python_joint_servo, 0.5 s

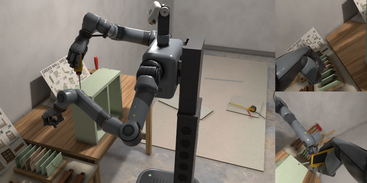R joints 95 19 -49 101 77 -80 13, 429 226 491, 25 -2 -97, 10 99 0, 37, tips 8 19 122, 25 68 125, 6 77 125, -14 63 120. L joints -3 56 2 123 43 -73 26, 520 383 203, 0 1 -100, -100 0 0, 0, tips 23 -44 81, 23 -47 124, 6 -44 75, -13 -40 67. Torso joints 681. Base. Camera -255 1461 1092, 26 -84 -48, -96 -29 -1
right.servo_j([1.667, 0.338, -0.857, 1.770, 1.348, -1.398, 0.222])
right.gripper.move(0.037)
right.move_thumb(0.008, 0.019, 0.122)
right.move_index(0.025, 0.068, 0.125)
right.move_middle(0.006, 0.077, 0.125)
right.move_ring(-0.014, 0.063, 0.120)
left.servo_j([-0.060, 0.975, 0.028, 2.145, 0.747, -1.276, 0.453])
left.gripper.move(0.000)
left.move_thumb(0.023, -0.044, 0.081)
left.move_index(0.023, -0.047, 0.124)
left.move_middle(0.006, -0.044, 0.075)
left.move_ring(-0.013, -0.040, 0.067)
torso.move(0.681)
base.move(0.000, 0.000, 0.000)

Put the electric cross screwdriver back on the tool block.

right.servo_j([1.635, 0.407, -0.832, 1.831, 1.370, -1.417, 0.220])
right.gripper.move(0.022)
right.move_thumb(0.022, 0.075, 0.094)
right.move_index(0.023, 0.035, 0.109)
right.move_middle(0.006, 0.057, 0.118)
right.move_ring(-0.013, 0.059, 0.119)
left.servo_j([-0.059, 0.975, 0.026, 2.147, 0.744, -1.277, 0.456])
left.move_thumb(0.023, -0.045, 0.081)
left.move_index(0.024, -0.047, 0.124)
